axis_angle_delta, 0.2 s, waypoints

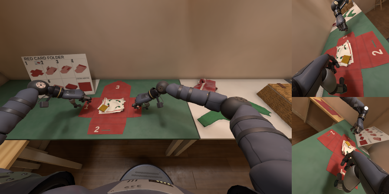R 494 64 39, -1 12 -99, -6 99 12, 14, tips 17 27 106, 18 67 107, 6 44 74, -10 40 66, -21 39 60. L 478 420 75, 3 -7 -100, -47 88 -8, 20, tips 17 -23 107, 17 -71 108, 6 -44 74, -10 -40 66, -22 -39 60. Base. Camera 128 5 580, 66 4 -75, 6 -100 0

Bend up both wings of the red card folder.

right position: 0.0 0.0 -0.5; rotation: 0.62 -0.69 -0.37 0.1; gripper: 1.4; thumb: 0.0 0.0 0.0; index: 0.0 0.0 0.0; middle: 0.0 0.0 -0.1; ring: 0.0 0.0 0.0; little: 0.0 0.0 0.0
left position: -0.4 2.1 -0.4; rotation: -0.05 -0.05 -1.00 9.5; gripper: 1.8; thumb: 0.0 0.0 -0.1; index: 0.0 0.4 0.0; middle: 0.0 0.0 0.0; ring: 0.0 0.0 0.0; little: 0.0 0.0 0.0
base: 0.0 0.0 0.0
